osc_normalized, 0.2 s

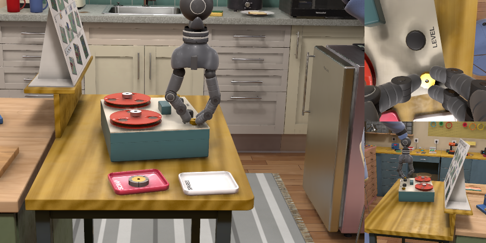R 586 59 104, 0 0 -100, -99 -13 0, 10, tips 0 -17 175, 15 16 177, -15 15 177. Base. Camera 355 1443 512, 18 -94 -29, -98 -19 2

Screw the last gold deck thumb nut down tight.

[0.002, -0.005, -0.001, 0.003, 0.004, -0.392, 1.00, 0.000, 0.000, 0.000, 0.000, 0.000, 0.000, 0.000, 0.000, 0.000, 0.000, 0.000, 0.000]
